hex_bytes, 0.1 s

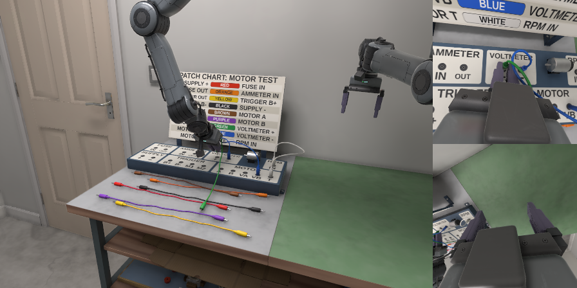R 510 232 978, -2 100 2, 86 2 -51, 94. L 2 402 1052, 32 71 63, 89 0 -46, 11. Base. Camera 1353, 0 34 94, 100 -1 0

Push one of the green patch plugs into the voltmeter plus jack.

8008008008008008000008017FE805800800800FEA800800800
